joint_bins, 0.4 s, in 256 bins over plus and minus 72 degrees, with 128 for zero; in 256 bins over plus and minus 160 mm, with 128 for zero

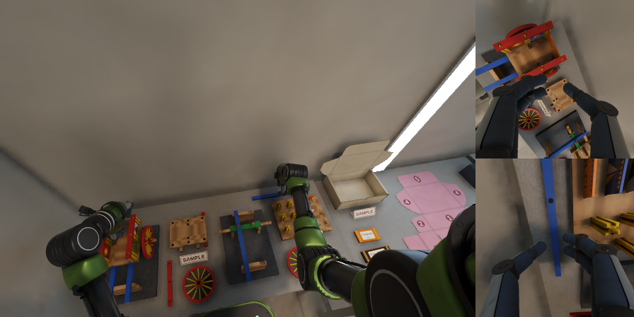R joints 11 12 74 9 -47 165, 601 -308 893, 0 0 -100, -100 0 0, 25, tips 0 -22 145, 12 21 146, -12 21 146. L joints 20 -16 138 29 -75 130, 443 298 1121, 32 14 -94, 84 -50 22, 26, tips 0 22 145, 12 -20 146, -12 -21 146. Torso joints 794. Base. Head -10 51. Camera 108 -13 1793, 61 -11 -78, -17 -98 0

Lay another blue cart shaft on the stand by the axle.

128 129 121 129 133 127 51 128 128 128 128 128 128 128 128 128 128 128 128 128 128 128 51 128 128 128 128 128 128 128 128 128 128 128 128 128 128 128
